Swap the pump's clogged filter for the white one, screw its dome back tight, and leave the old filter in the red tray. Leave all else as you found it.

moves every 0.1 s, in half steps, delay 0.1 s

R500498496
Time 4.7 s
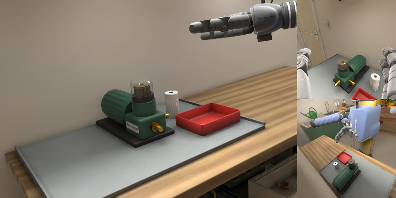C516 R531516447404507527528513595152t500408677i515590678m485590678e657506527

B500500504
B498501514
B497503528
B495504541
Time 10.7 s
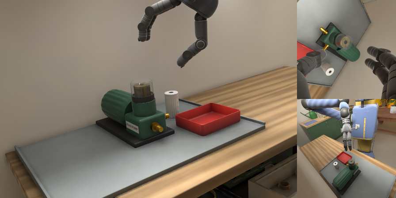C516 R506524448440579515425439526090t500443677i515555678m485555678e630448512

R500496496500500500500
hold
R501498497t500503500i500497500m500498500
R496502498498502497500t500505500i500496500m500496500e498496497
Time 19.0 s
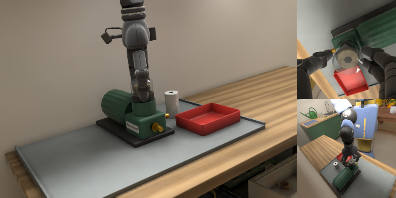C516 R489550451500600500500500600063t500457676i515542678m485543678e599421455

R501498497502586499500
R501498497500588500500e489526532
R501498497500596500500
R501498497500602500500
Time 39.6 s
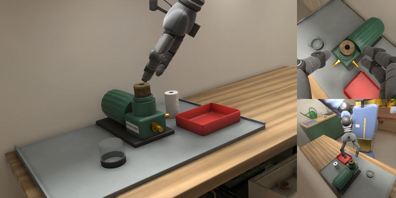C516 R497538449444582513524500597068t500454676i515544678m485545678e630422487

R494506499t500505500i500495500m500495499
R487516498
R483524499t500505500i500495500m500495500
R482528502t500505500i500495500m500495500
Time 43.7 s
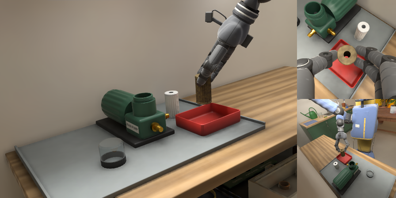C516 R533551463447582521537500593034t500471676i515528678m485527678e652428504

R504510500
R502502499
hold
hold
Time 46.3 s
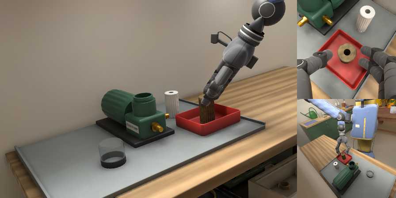C516 R536562462447582522537500593064t500456677i515543679m485542678e647433506

R481444533500504500500e538494505
R445464560499506498500e507514515
R430486569499506498500e487522517
R434496564500506500500e479524515
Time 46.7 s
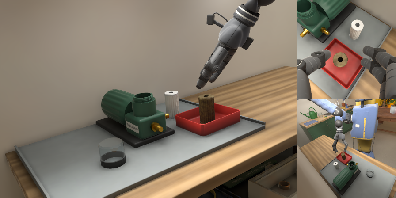C516 R532551469448582523540500592069t500454677i515545678m485545678e654430506

R446504550501506502500e474534523
R458512535e472554538
R470518521e474550535
R482518509e481530519
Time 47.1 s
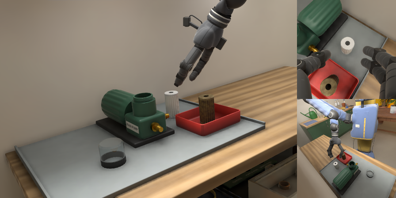C516 R520552482449583524543500590069t500454677i515545678m485545678e649438511

R491508501
hold
hold
R497508499t500504500i500496500m500496500
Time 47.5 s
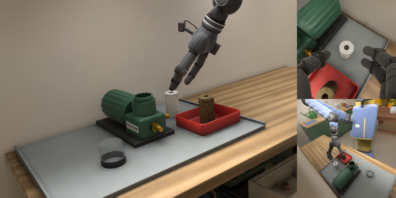C516 R517555483449582524543500590069t500454677i515545678m485545678e646441513

R491518501t500505500i500495500m500495500
R485526502t500505500i500495500m500495500
R480528503t500505500i500495500m500495500
R482526504t500505500i500495500m500495500
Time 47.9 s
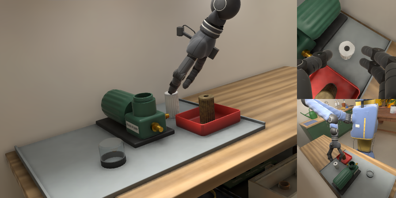C516 R515559484449582524543500590061t500458677i515541678m485541678e643443514

R483522503501502502500t500502500i500499500m500498500
R489516502t500506498i500495499m500495499
R493514500t500503500i500498500m500498500
R496506500t500506499i500495499m500495499
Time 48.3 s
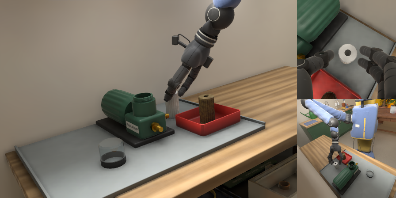C516 R512565485448582525544500590052t500462676i515538678m485537678e639447515

Rt500498501i500500501m500501501
Rm500501500
hold
Rt500504500i500496500m500495500
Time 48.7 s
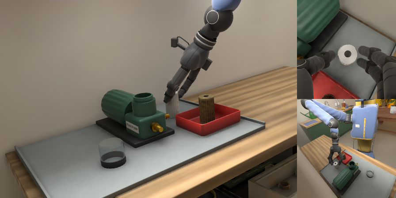C516 R511566486448582525544500590049t500464677i515535678m485535678e638447515

Ri500494500m500495500
R499500498t500505500m500495500
Rt500505500i500494500m500495500
Rt500505500i500494500m500495500
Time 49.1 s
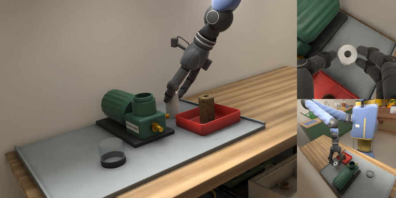C516 R511566486448582525544500590041t500467677i515531678m485531678e638448515

Rt500501500i500499500m500495500
Rt500503499i500497499m500498499
Rt500509497i500494498m500495498
R501494497t500514496i500490497m500492498
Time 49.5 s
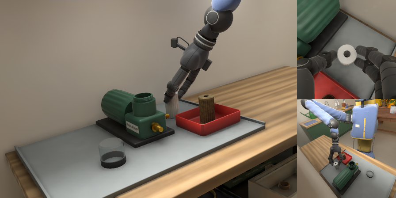C516 R511566486448582525544500590038t500469677i515529679m485528678e638448515

R501482497t500514496i500490497m500491498
R501464497i500489497e515486493
R501444497m500490497e521474489
R502426496e528470488
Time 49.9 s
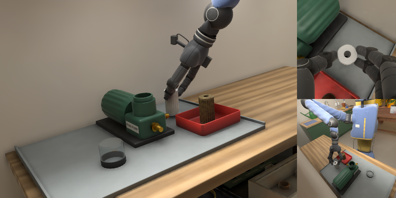C516 R511563486448582525544500590035t500471676i515529678m485528678e639446514

R501408497e533466484
R499402494e533466482
R494402483500498500500e523464476
R484412467502494499500
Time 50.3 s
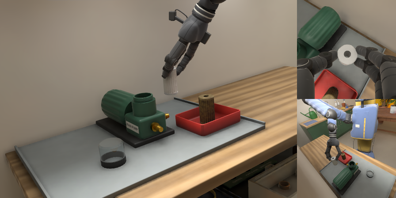C516 R511544486448582525544500590035t500471676i515529678m485528678e646437510

R469440442502490499500
R457474423499488498500
R449492414500486500500e443490469
R451498413500486500500e445492468
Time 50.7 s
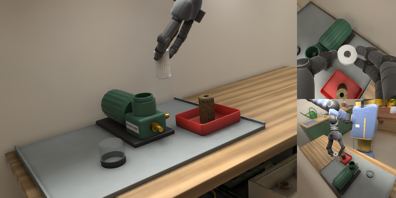C516 R505531474447582521537500593035t500471676i515529678m485528678e642431503

R456496417500486500500e448496473
R460496428500488500500e454500479
R469500442499490503500e463504485
R476504454499492503500
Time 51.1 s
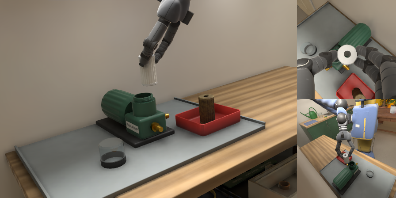C516 R494531457446582517528499596035t500471676i515529678m485528678e630429495

R485508472500494500500
R492514484
R497510492
R501502497
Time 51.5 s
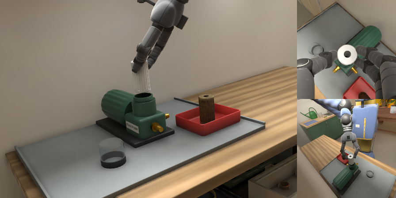C516 R490534451445582514524499597035t500471676i515529678m485528678e625430493

R502498499499500503500
hold
R501498497500500500500
hold
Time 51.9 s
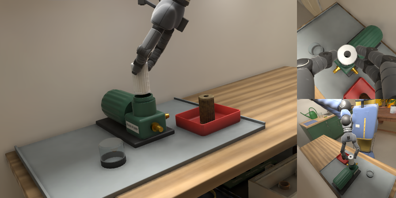C516 R490534451444582514524500597035t500471676i515529678m485528678e625430494

R501502497501500497500
R501506497
R501508497501500497500
R501508497
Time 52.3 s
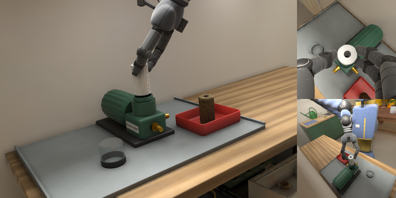C516 R490535450445582514524500597035t500471676i515529678m485528678e624430494

R501506497
R501508497
R501508497
R501508497
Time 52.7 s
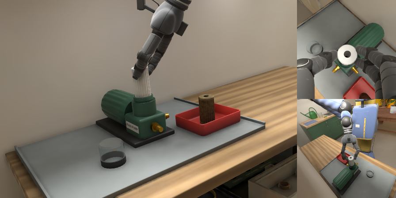C516 R490537451446583514524499597035t500471676i515529678m485528678e623431494

R501508497
R501508497
R501508497
R501508497
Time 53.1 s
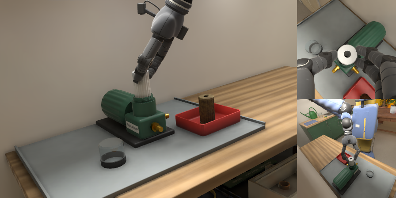C516 R491540451446583514524499597035t500471676i515529678m485528678e622432494

R501508497
R501508497
R501508497
R500508496
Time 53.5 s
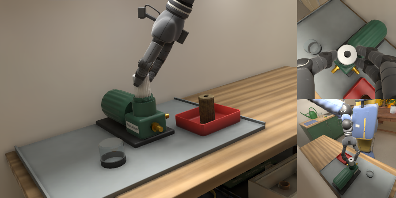C516 R490542451446583514524499597035t500471676i515529678m485528678e621433495

R500508496e496504500
R501508497
R501506497
R501508497
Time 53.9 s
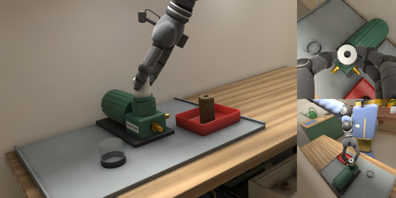C516 R490545451446583514524499597035t500471676i515529678m485528678e621434495

R501508497
R501508497
R501508497
R501510497
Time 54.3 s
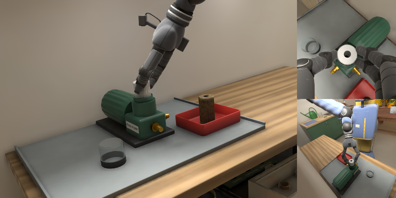C516 R490547451446583514524499597035t500471676i515529678m485528678e620435495

R501510497
R501508497
R501498497
R500496496
